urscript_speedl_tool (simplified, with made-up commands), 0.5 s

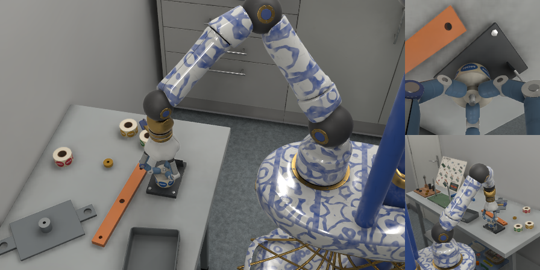R -118 1105 910, -1 100 0, 99 1 11, 17, tips 0 -16 132, 14 8 132, -15 9 132. Base. Camera 1152, -1 73 69, 100 1 0

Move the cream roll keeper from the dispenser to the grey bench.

speedl(in_tool([-0.001, 0.000, -0.037, 0.00, 0.00, 0.00]), a=5)
rq_move(252)
set_thumb([0.000, 0.004, -0.004])
set_index([-0.006, -0.005, -0.006])
set_middle([0.013, -0.005, -0.006])
set_base([0.000, 0.000, 0.000])
